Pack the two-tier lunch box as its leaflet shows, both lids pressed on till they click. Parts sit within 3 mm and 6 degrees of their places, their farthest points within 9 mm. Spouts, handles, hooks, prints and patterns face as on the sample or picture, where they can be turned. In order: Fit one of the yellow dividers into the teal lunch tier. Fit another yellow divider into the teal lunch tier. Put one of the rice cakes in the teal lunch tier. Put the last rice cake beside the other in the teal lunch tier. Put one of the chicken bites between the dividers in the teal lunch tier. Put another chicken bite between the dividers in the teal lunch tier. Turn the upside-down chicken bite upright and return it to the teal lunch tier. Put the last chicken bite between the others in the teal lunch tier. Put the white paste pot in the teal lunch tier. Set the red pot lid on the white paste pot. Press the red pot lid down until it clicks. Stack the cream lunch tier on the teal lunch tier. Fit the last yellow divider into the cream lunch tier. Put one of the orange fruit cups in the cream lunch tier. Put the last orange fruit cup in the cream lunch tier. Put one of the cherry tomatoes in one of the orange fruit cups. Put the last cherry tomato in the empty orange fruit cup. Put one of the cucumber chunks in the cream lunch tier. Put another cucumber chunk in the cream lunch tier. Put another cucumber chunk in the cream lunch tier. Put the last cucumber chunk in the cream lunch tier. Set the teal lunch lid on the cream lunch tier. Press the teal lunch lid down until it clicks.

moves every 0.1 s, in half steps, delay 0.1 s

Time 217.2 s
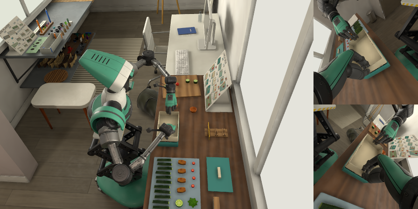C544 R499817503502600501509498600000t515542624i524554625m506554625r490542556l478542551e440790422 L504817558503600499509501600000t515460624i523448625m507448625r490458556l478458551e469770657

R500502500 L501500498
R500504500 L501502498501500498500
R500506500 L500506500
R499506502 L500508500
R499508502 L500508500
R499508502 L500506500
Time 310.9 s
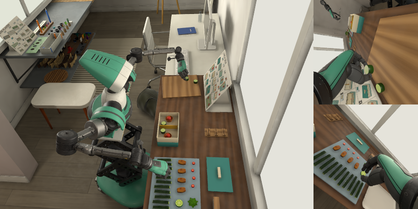C544 R491793423500600502600500509012t515533625i524560625m506560625r490540566l479539560e385732431 L540819650551585483533499595017t515476624i515432626m506456569r490459561l478460556e446770668

L471488389499516502500
L471488389498516499500
L470486391498516499500
L470486391499516502500
L470488391499516502500
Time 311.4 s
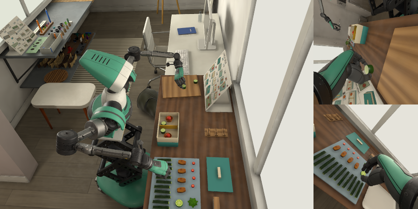C544 R491793423500600502600500509012t515533625i524560625m506560625r490540566l479539560e385732431 L531815618547585476547499589017t515476624i515432626m506456569r490459561l478460556e442768669

L471486389497516501500
L471486392498516499500
L471486392500516500500e538512489
L471486392500516500500
L471486392500516500500
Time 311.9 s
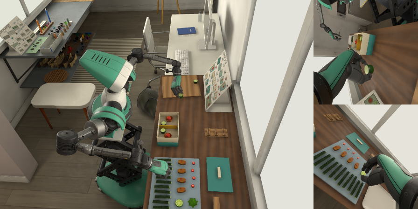C544 R491793423500600501600500509012t515533625i524560625m506560625r490540566l479539560e385732431 L524812592544585470557499582017t515476624i515432626m506456569r490459561l478460556e448770668

L470488391499516502500
L470486391498516499500
L471486392498516499500
L471486392500514500500e568516456
L472486390500514500500e573512449
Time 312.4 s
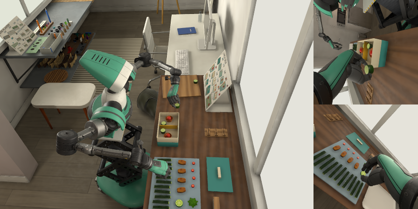C544 R491793423500600501600500509012t515533625i524560625m506560625r490540566l479539560e385732431 L517808563539585464568499573017t515476624i515432626m506456569r490459561l478460556e462776661

L471488392498516499500e570512442
L471496399499516502500e565514439
L479514428500510500500
L488536459500506500500
L495530485498502499500
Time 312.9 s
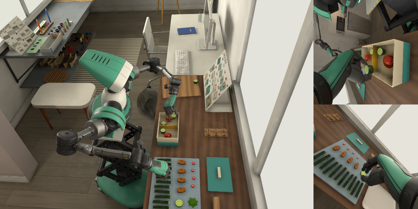C544 R491793423500600502600500509012t515533625i524560625m506560625r490540566l479539560e385731431 L510809539535585460576499565017t515476624i515432626m506456569r490459561l478460556e479779646

Lt500495499i501506498r500500499l501500499
hold
hold
L502520501500506500500
L502542501500510500500
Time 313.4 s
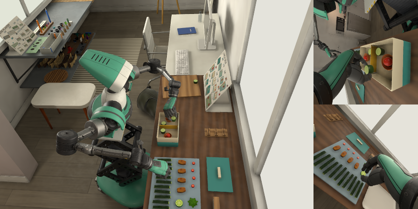C544 R491793423500600502600500509012t515533625i524560625m506560625r490540566l479539560e385731431 L510813538534585459578499563017t515476624i515433625m506456569r490459560l479460555e480782645

L502552501500508500500
L500548500
L500530500
hold
L500500500
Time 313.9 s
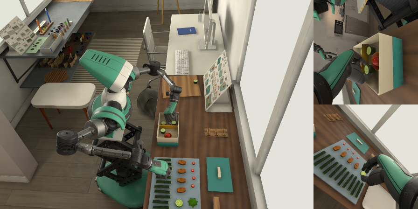C544 R491793423500600502600500509012t515533625i524560625m506560625r490540566l479539560e385731431 L510822538533585458580499560017t515476624i515433625m506456569r490459560l479460555e479786645

hold
L499500502
L497502501
L497506501
L500508500
L500508500
hold
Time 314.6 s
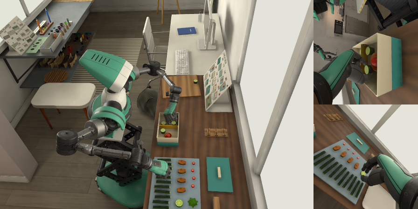C544 R491793423500600502600500509012t515533625i524560625m506560625r490540566l479539560e385731431 L510824538533585458580499560017t515476624i515433625m506456569r490459560l479460555e478787645

hold
hold
Lt500497500i500503500
Lt500499500i500501500
Lt500501500i500499500
Lt500502500i500498500
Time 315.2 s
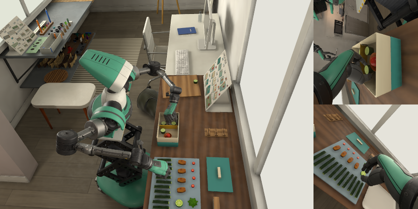C544 R491793423500600502600500509012t515533625i524560625m506560625r490540566l479539560e385731431 L510824538533585458580499560018t514477625i515432626m506456569r490459560l479460555e478787645

Lt500502500i500498500
L500500500t500503500i500498500
Lt500501500i500497500m500500501r500500501l500500501
Lm500500502r500500502l500500502
Lm500500502r500500503l500500503
Lm500500502l500500502
Lm500500502r500500502l500500502
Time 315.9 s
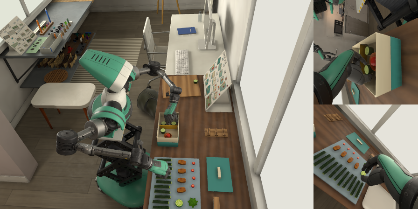C544 R491793423500600502600500509012t515533625i524560625m506560625r490540566l479539560e385731431 L510824538533585458580499560023t514479625i515428626m506456571r490459563l479460557e478787645

Lm500500502r500500502
Lm500500502l500501501
Lm500500502
Lr500501501l500501501
L498494503
L495482508
L495466508l501500500e499482509
L497450505e504476505
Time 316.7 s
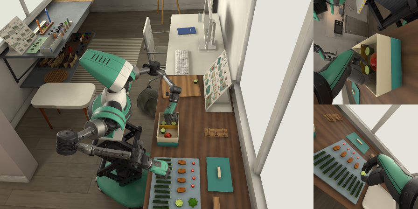C544 R491793423500600502600500509012t515533625i524560625m506560625r490540566l479539560e385731431 L509822539533585458580499560023t514479625i515427626m506456574r490460566l478461560e478785646

L504442519500496500500t501504500i500496500e496474514
L518444547499486502500t501505500i500495500e477472533
L530460576499476502500
L537484595499468502500
L542502602500466500500
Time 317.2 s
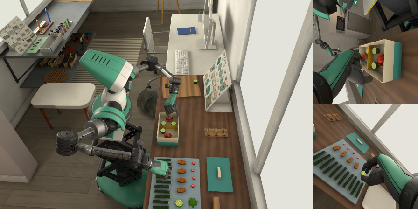C544 R491793423500600502600500509012t515533625i524560625m506560625r490540566l479539560e385732431 L513810550537585462572500569030t515484625i515423626m506456574r490460566l479461559e470778655

L544508606500466500500
L544508603500466500500
L544506603500466500500
L544506603500466500500
L544506606500466500500
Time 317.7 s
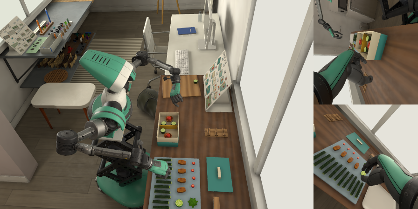C544 R491793423500600502600500509012t515533625i524560625m506560625r490540566l479539560e385732431 L524811576546584473550501587030t515484625i515422626m506456574r490460566l479461559e455774664

L544508606500464500500
L545508604500464500500
L545506602500466500500
L545506604500466500500
L545506604500466500500
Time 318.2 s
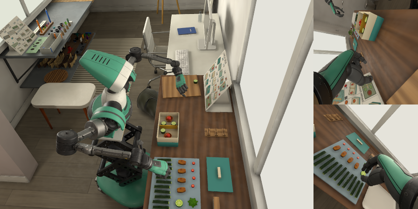C544 R491793423500600502600500509012t515533625i524560625m506560625r490540566l479539560e385732431 L537813606552585489518501598030t515484625i515422626m506456574r490460566l479461559e442768669

L545506604500464500500
L544506603500464500500
L545506604500466500500
L545506604500466500500
L546508603500466500500
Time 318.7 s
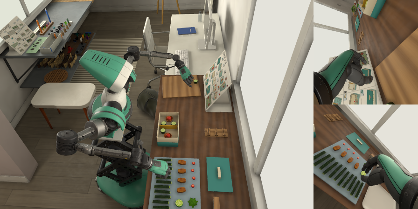C544 R491793423500600502600500509012t515533625i524560625m506560625r490540566l479539560e385732431 L547815632553585504489502599030t515484625i515422626m506456574r490460566l479461559e441767669

L546508603501466498500
L545510602501466498500
L538520583501470498500
L525536551501482498500
L511538524502492501500
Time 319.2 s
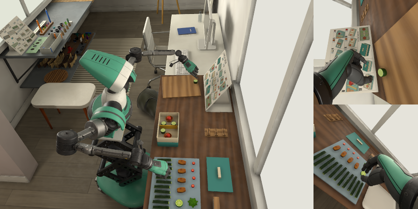C544 R491793423500600502600500509012t515533625i524560625m506560625r490540566l479539560e385732431 L559818658550585519461503592030t515484625i515422626m506456574r490460566l479461559e445770668

L503522507
hold
L498498499501500498500
hold
hold
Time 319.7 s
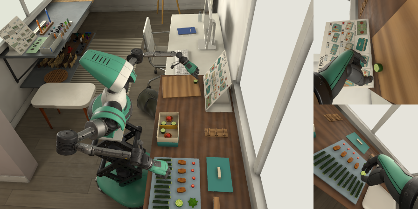C544 R491793423500600502600500509012t515533625i524560625m506560625r490540566l479539560e385732431 L560823661549585521458502591030t515484625i515422626m506456574r490460566l479461559e446772668

L501518498502500501500
L500534496504500500500
L500544496
L499540497
L500532500
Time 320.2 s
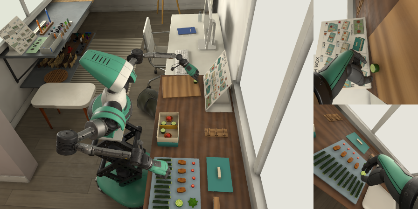C544 R491793423500600502600500509012t515533625i524560625m506560625r490540566l479539560e385732431 L560829661549584523458500591030t515484625i515422626m506456574r490460566l479461559e447773668

L500524500
L500514500
hold
hold
Lt500495500i500504500
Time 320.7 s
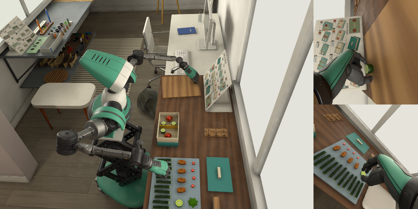C544 R491793423500600502600500509012t515533625i524560625m506560625r490540566l479539560e385732431 L560835661549584523458500591030t515484625i515422626m506456574r490460566l479461559e448774667

Lt500493500i500506500
Li500506500
Lt500495500i500506500
Lt500496500i500507500
Lt500495500i500507500
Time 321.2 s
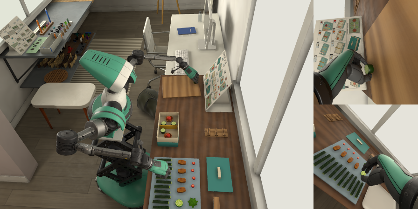C544 R491793423500600502600500509012t515533625i524560625m506560625r490540566l479539560e385732431 L560835661549584523458500591019t515477625i515430626m506456574r490460566l479461559e447774667

Lt500498499i500503499
Lt500495498i500505498m500500498r500500498l500500499
Lm500500497r500500497l500500498
Lt500493499i501506499m500500497l500500497
Lt500494499m500500497r500500497
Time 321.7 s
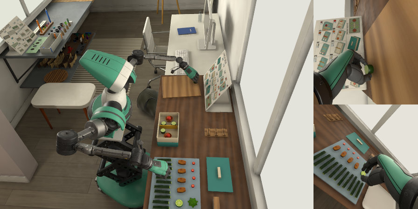C544 R491793423500600502600500509012t515533625i524560625m506560625r490540566l479539560e385732431 L560835661549584523458500591017t515476624i515432625m506456571r490460563l479461557e447774667

hold
Li500507499m500500498r500499498l500499498
hold
hold
L498470496
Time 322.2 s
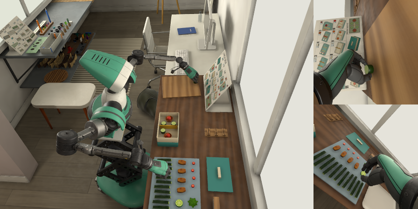C544 R491793423500600502600500509012t515533625i524560625m506560625r490540566l479539560e385732431 L560835661549584523458500591017t515476624i515432626m506456569r491459561l479460555e447774667

L496442488500498500500
L492426464
L484430435500496500500
L477450412499494502500
L474472399499494502500
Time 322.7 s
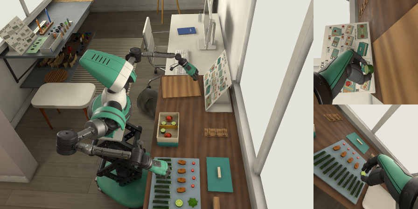C544 R491793423500600502600500509012t515533625i524560625m506560625r490540566l479539560e385732431 L558820652548584524456500590017t515476624i515432626m506456569r491459561l479460555e444770669

L476488392500494500500
L474490391500494500500
L474490391499494502500
L473488393497492501500
L474488391498492499500
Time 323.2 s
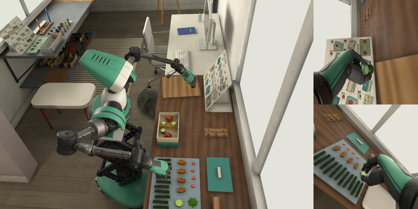C544 R491793423500600502600500509012t515533625i524560625m506560625r490540566l479539560e385732431 L551816624547584527451500587017t515476624i515432626m506456569r491459561l479460555e442769669

L473488393500494500500
L473488393500494500500
L475488394500494500500e554526478
L476488392500492500500
L473488393499492502500
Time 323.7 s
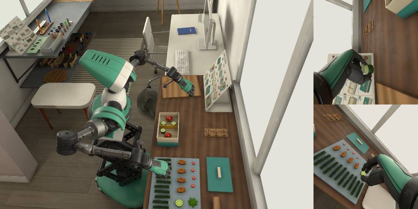C544 R491793423500600501600500509012t515533625i524560625m506560625r490540566l479539560e385732431 L544813593545584530445500583017t515476624i515432626m506456569r491459561l479460555e456776664

L469490393499494502500
L465488395500494500500
L462490396500494500500
L458490398500494500500e575526427
L455488398500494500500e574520417
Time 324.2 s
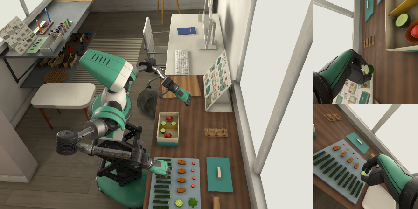C544 R491793423500600501600500509012t515533625i524560625m506560625r490540566l479539560e385732431 L535810568543585532440500580017t515476624i515432626m506456569r491459561l479460555e471784653

L452488401500494500500e570518412
L449490401500494500500e564516403
L448490403500494500500e558510397
L445488404500494500500t499495500
L443490407500494500500
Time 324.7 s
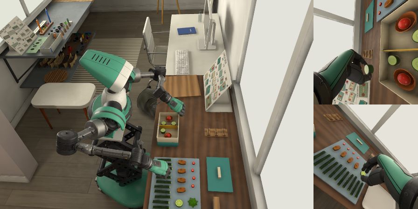C544 R491793423500600501600500509012t515533625i524560625m506560625r490540566l479539560e385732431 L522808542541585534436500577017t515476624i515432626m506456569r491459561l479460555e489789630

L443492407501494498500
L448498413500494500500
L461518438500496500500
L479534466
L493528489
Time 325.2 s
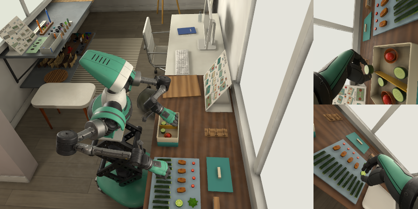C544 R491793423500600502600500509012t515533625i524560625m506560625r490540566l479539560e385732431 L510810521540584536432500573017t514476625i515433626m506456569r491459561l479460555e495791601

L498512499
hold
hold
hold
hold
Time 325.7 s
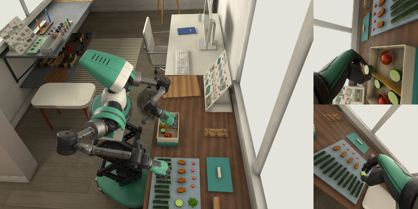C544 R491793423500600502600500509012t515533625i524560625m506560625r490540566l479539560e385732431 L509811521540584536432500574017t514476625i515433626m506456569r491459561l479460555e495792601

L497520498
L494540494
L493550496
L497546498e494512506
L500530500
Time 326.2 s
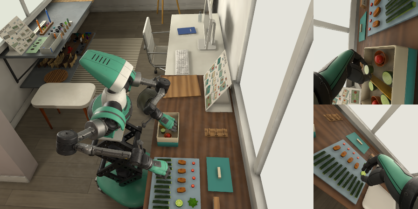C544 R491793423500600502600500509012t515533625i524560625m506560625r490540566l479539560e385732431 L508819520540584536432500574017t514476625i515433626m506456569r491459561l479460555e494795602

Lt501494499
hold
hold
hold
L497504501
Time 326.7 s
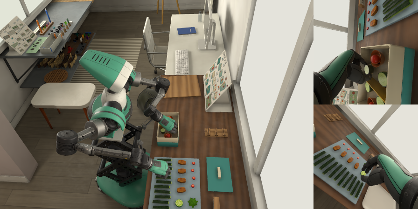C544 R491793423500600502600500509012t515533625i524560625m506560625r490540566l479539560e385732431 L509822520540584536432500574017t515476625i515433626m506456569r491459561l479460555e494795603

L497508501
L499508502
L500506500
L500504500
hold
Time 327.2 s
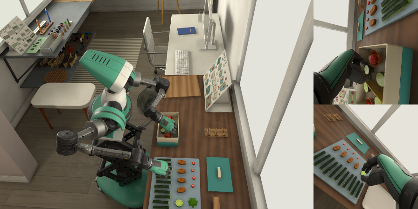C544 R491793423500600502600500509012t515533625i524560625m506560625r490540566l479539560e385732431 L508824520540584536432501574017t515476625i515433626m506456569r491459561l479460555e493796603

hold
Lt501495499i501504499
Lt500498500i500501500
Lt500501500i500499500
Lt500502500i500499500
Lt500502500i500498500
Lt500503500i500498500
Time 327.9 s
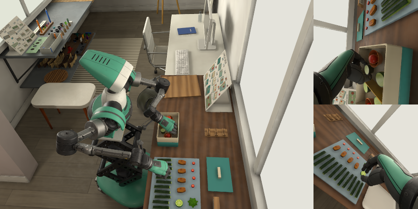C544 R491793423500600502600500509012t515533625i524560625m506560625r490540566l479539560e385732431 L508824520540584536432500574020t515478625i515431626m506456569r491459561l479460555e493796603

Lt500504500i500495500m500500501r500500501l500500501
Lt500501500i500497500m500500502r500500502l500500502
Lm500500502r500501503l500501503
Lt500498499i500500499m500500504r500501503
Li500501499m500501503l500501502
Lm500500502r499500502l500500502
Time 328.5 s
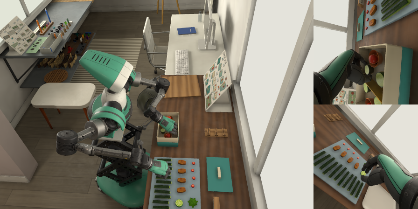C544 R491793423500600502600500509012t515533625i524560625m506560625r490540566l479539560e385732431 L508824520540584536432500574023t515479625i515427625m507456572r491460564l478461558e493796603

Lm500500502
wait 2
L495490497
L493478493l501500500
L493460493
L498448496
